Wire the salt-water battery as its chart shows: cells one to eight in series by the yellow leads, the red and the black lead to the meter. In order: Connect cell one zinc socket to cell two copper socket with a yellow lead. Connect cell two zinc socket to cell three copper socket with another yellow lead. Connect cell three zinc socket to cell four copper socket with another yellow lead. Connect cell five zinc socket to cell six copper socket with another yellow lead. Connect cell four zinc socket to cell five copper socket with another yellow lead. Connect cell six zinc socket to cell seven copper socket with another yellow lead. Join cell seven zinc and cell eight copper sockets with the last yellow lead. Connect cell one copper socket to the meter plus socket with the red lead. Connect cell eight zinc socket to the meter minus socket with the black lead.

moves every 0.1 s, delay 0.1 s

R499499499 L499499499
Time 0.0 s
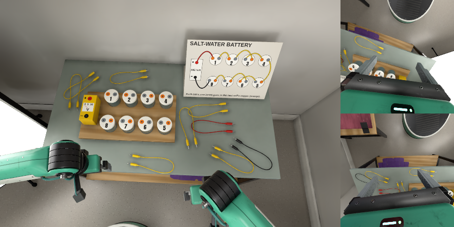C568 R530692259499600500401499490110e586640184 L436697278500600500401500490110e347664261

R499496499 L499496499
R499489498e500491501 L499490499e501491500
R499481498e500482501 L499482498e501483500
R499476498e500477501 L499476498e501478500
R499474498e499477501 L499474499e501478500
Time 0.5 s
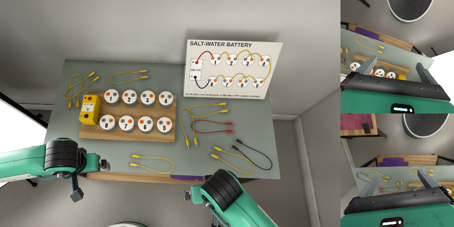C568 R530685259499600500401499490110e586633184 L436690277500600500401500490110e347657261

R499477499e499479501 L499477499e501480500
R500482499e500482502 L499482499e501483500
R500486499e501484502 L499486499e500485500
R499491499e501489502 L499491499e500490500
Re500496503
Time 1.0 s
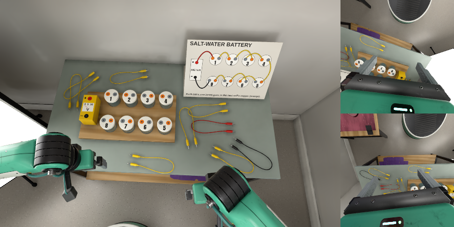C568 R530676259499600500401499490110e586625184 L436681278500600500401500490110e347649261

R499499498
L499499499
hold
hold
B505498505
B515493514
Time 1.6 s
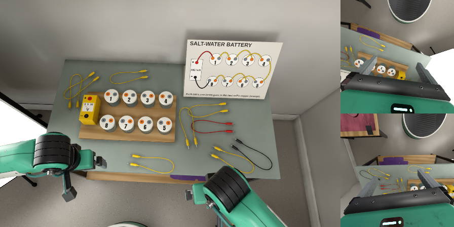C568 R530676259499600500401499490110e587624184 L436681278500600500401500490110e347648261

B527487525
B538482535
B546479543
B551478548
B553477550
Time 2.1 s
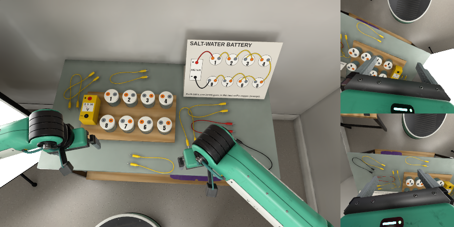C568 R524676286499600500402499479110e588624219 L429682295500600500402499479110e342648269

B552477549
B548479545
B541482539
B531485530
B520490520
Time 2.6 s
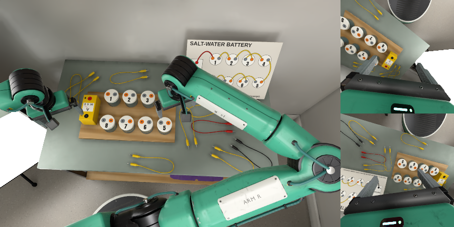C568 R505676332499600499408499461110e580624279 L409682323500600499408500461110e328648281

B509496508
hold
hold
hold
hold
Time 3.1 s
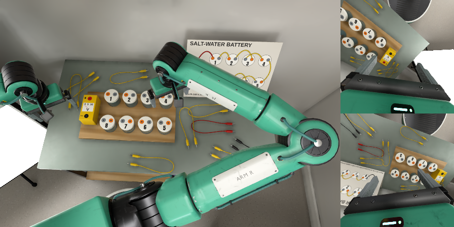C568 R502675336499600500409499459110e579624284 L407681324500600500409500459110e327648282

L499500501
hold
R501499497500502501500
R502501499500504501500
R502504502500506502500
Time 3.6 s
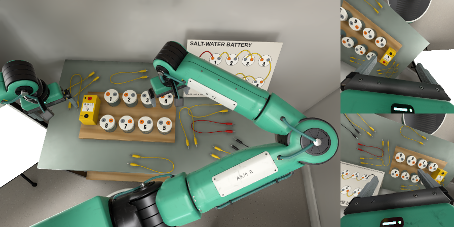C568 R503676337498600499408498461110e579625284 L407681325500600500409500459110e327648282

R503506503499508503500e504515502
R503508503499510503500e505518502
R503510504499511503500e504519503
R502512504498512504500e504520503
R500514505497514505500e504526505
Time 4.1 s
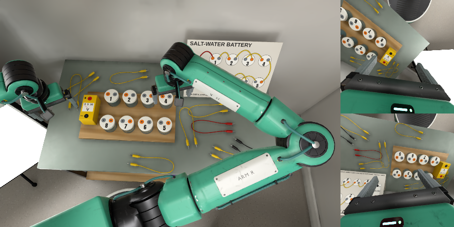C568 R504681340492600498403492478110e582634284 L407681325500600500409500459110e327648282

R498516506497515504500e502529509
R496518507497515504500e500528510
R492519508496515504500e499529512
R488519508495515504500e497531516
R485520508495515503500e493531520
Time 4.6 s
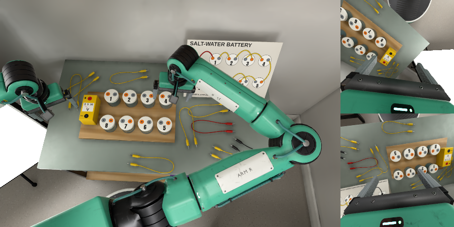C568 R503690344483598494401484505110e583646287 L407681325500600500409500459110e327648282

R481521509495514502500e491531521
R477520508495514501500
R475518509495513500500e484529527
R472518509495513499500e483513528
R468515510496513498500e480507530
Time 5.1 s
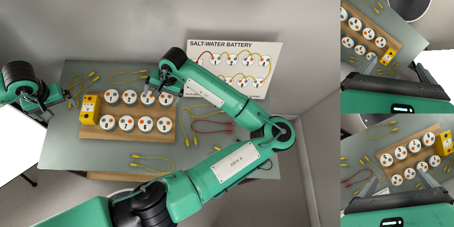C568 R492702349478597489407483533110e577662299 L407681325500600500409500459110e327648282

R465515509497513496500e476508533
R467512509498511495500e474506532
R470509508499510494500e474501530
R471507508500510493500e472495530
R473505508502510493500e473492527
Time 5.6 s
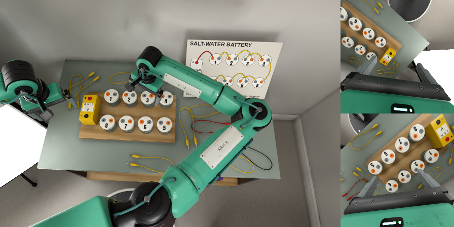C568 R473711355484598488417494555110e561664319 L407681325500600500409500459110e327648282

R476502509503510492500e474487525
R479501509504509492500e474483523
R482499510505509492500e475484520
R486497510506509492500e476482517 Le500498500
R489496510506508492500e477479515
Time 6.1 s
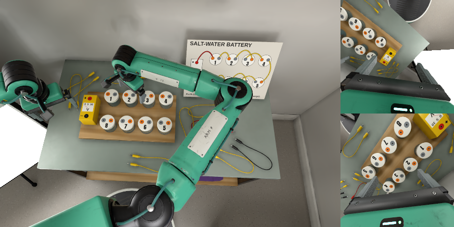C568 R462712361497600494427502568110e550657328 L407681325500600500409500459110e328648282

R491494509506508493500e480480512
R493493509507507493500e482482510
R495494509507506494500e484484508
R496494508506506495500e484484507
R498494507505505496500e487486505
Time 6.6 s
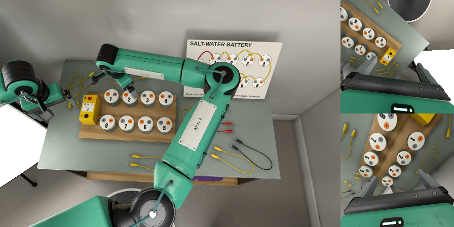C568 R458710367512599506439502579110e538645335 L407681325500600500409500459110e327647282

R499495505504503497500e492490503
R499496503503502498500e492494503
R499497501502502499500e495497502 L500499498
R500498499501501499500e498499501
Re498499501
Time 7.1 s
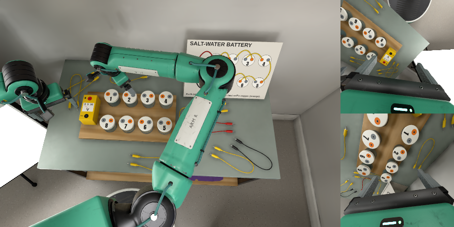C568 R458708370516598511444500583110e536641336 L407681325500600500409500459110e327647282

hold
R499499499
R499499500500500500486 L500500499500500500486
R500503506501501499500 L502506501498496499500e502499501
R501508514502503497460 L506515504496490498462e504498502
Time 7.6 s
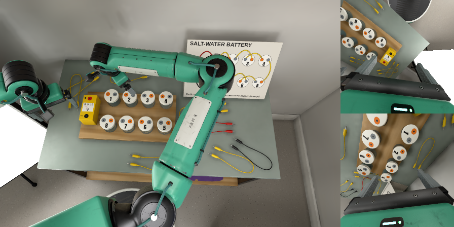C568 R458708370517598511444500583100e535641336 L407682325500600499409500458096e328647282

R501517528503505495463 L510527508494483496500e506509504
R502525542505507492460 L513535511492477494480
R503529549506509490474 L511530509494481495500
R503531551507511489492 L506518505497488497500
R503530551507512487500 L502506500499495498500
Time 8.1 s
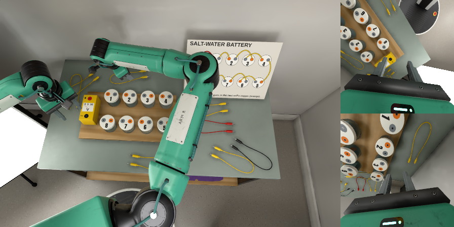C568 R459721392532593515456501590030e519647343 L413697330509599489427499432055e331654284

R503530550507513486500 L501501498
R503531546506513486500 L500499498500500500500
R504533540505511488500
R504534525503507492500
R505534511502503496500
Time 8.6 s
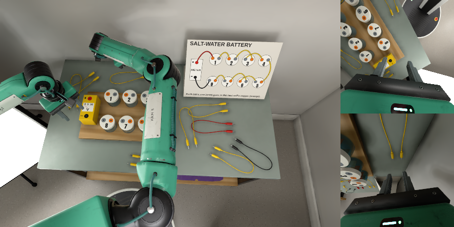C568 R462739417557581512478501597030e489662347 L413698331511599488429499430055e331655284

R504526504
R503517500
R501507499
hold
hold
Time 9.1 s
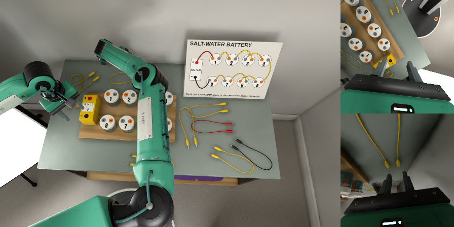C568 R463750419559580513479500598030e486668346 L414697330511599488429499430055e331655284

R500499498
hold
hold
R499497498 L499499498
R499497497 L499498498
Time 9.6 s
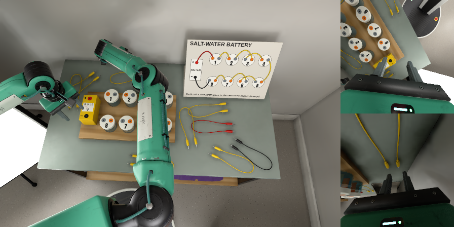C568 R463750419559580513479500598030e486668346 L413698330511599488429499430055e331655284

L499498498
R500498498
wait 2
R502503499
R504508501500501500500
R507515503500503500500
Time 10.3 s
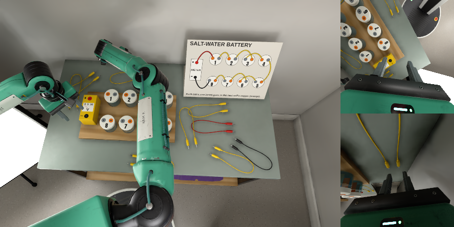C568 R464751419559580513479500598030e486668346 L413697330511599488429499430055e331655284

R508519504500503500500
R507518503500502500500
R505515501
R503512499
R502510498
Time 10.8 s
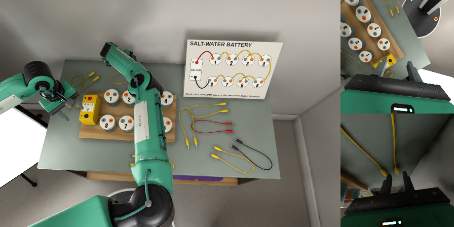C568 R467760421559580510483500599030e481677345 L413697330511599488429499430055e331655284

R501507498
R501505498
hold
hold
hold
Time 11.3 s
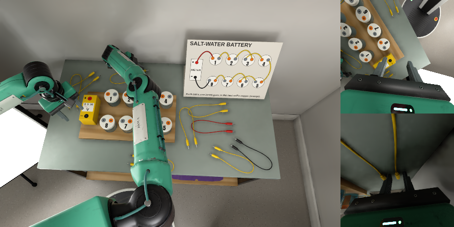C568 R468764421559580511483500598030e479680344 L413697330511599488429500430055e331655284

R500500498500500500490
R500499498500500500470
R501498498
hold
hold
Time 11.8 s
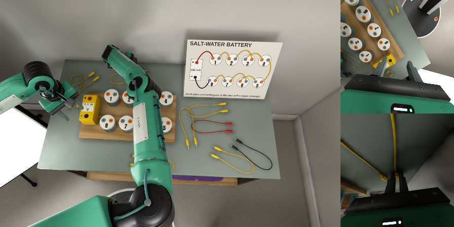C568 R468764422559580511483500598011e480679344 L413697330511599488429499430055e331655284

R500498498
hold
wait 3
R499498498
hold
hold
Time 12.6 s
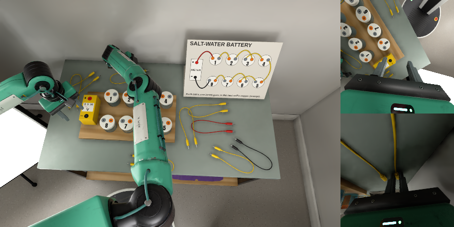C568 R468764422559580510483500598011e480679344 L413697330511599488429499430055e331655284

hold
R500493498
R500487498
R501476497501502501500
R502466496501504503500
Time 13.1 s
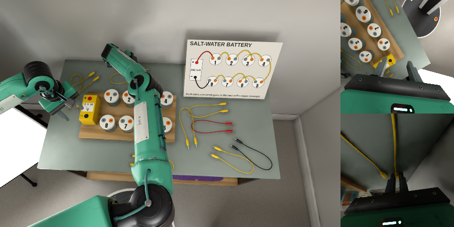C568 R468759421559580510484499599011e483675345 L413697330511599488429499430055e331655284

R504458495503510508500
R506456492505516513500
R508456491508520517500e545468500
R510456490512523519500
R510456489514524519500
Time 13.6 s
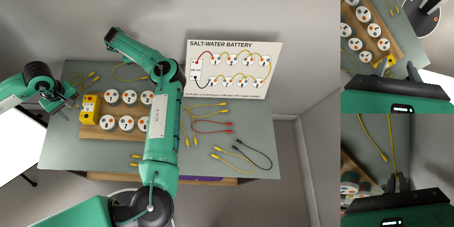C568 R471738418542591507511488599011e501661347 L413697330511599488429499430055e331655284

R509456489516523518500
R509456490518522516500
R509456490519521514500
R509456489521521511500
R509456489522520509500
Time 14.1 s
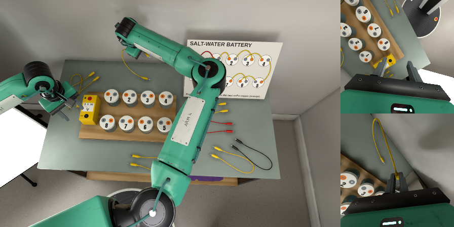C568 R477712412519594529559465573011e536647336 L413697330511599488429499430055e331655284

R509456490522518507500
R508456491522515505500e521490486
R506456492522509505500e521491485
R504456494523502507500e525497482
R502455496524494509500e531504477
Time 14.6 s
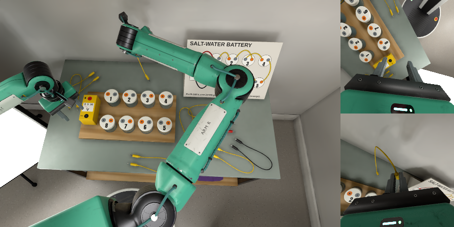C568 R480691409518579559577452541011e548643329 L413697330511599488429499430055e331655284

R501456497524488510500e532508474 L500499498
R498462497520488509500e526506477
R495469496515490507500
R492480496508494504500
R491486495
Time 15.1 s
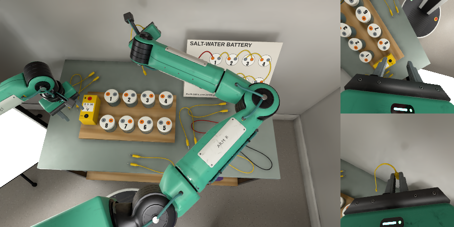C568 R480671407494554584578450537011e563645316 L413697330511599488429499430055e331655284

R490489494501500500500 L501501500500498499500
R489489493 L504504502499495498500
R488487492 L511511507497489496500
R486485491 L518519513496483494500
R484484490 L525526518495477492500
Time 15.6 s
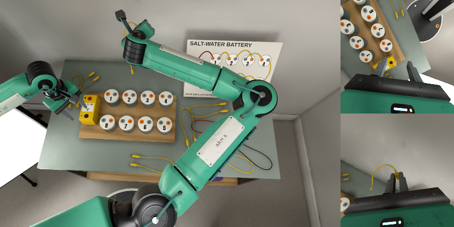C568 R474665404494552585578450537011e561644318 L417701333517598487438500422055e332657285

R482482489 L528529521494473490500
R481481488 L529531521495471488500
R482482489 L528530522497470487500
R485485490e489489507 L523527526499471487500
R488487492 L517522531501471487500
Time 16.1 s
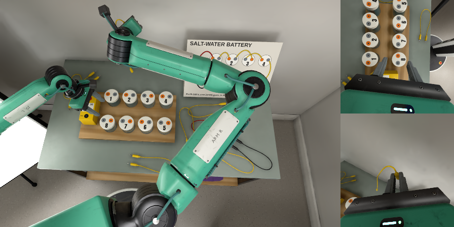C568 R464656399494553585578450537011e554638323 L433719347545589495491499400055e340676286

R489488493 L510517538502470487500
R490490493 L503512543503470487500
R492491494 L498509545505471488500
R493492495 L496508546506471488500
R495494496 L497506544507472489500
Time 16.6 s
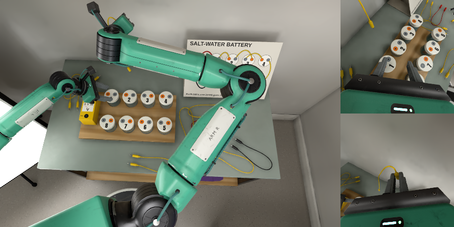C568 R459651396494552585578450537011e551635325 L435727371558576529545500411055e343686284

R497497497 L497505539507475491500
R499498498 L498503528506482494500
L498502516504489496500
L499500507
hold
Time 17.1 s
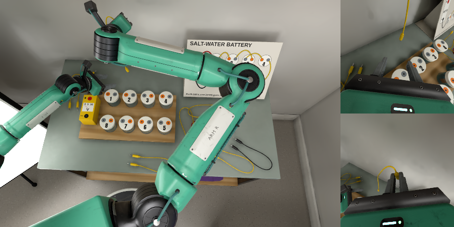C568 R458650396494553585578450537011e550634325 L435729385554567551569499427055e346689284

L499498499501499500500
hold
hold
hold
hold
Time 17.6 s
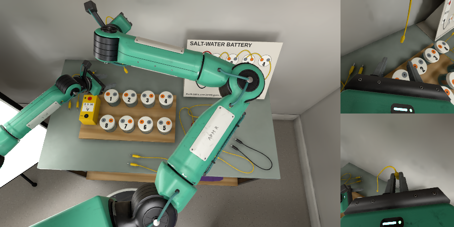C568 R458650396494553585578450537011e550634325 L435729385554567552570500428055e346689284

hold
R500499498
hold
R499499498
hold
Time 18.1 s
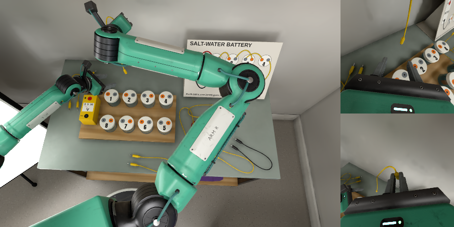C568 R458650396494553585578450537011e550634325 L435729385554567552570500428055e346689284

hold
hold
hold
hold
hold
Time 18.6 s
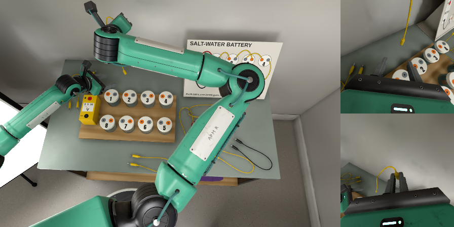C568 R458650396494553585578450537011e550634325 L435729385554567552570500428055e346689284

hold
hold
hold
hold
L506499503501500499500
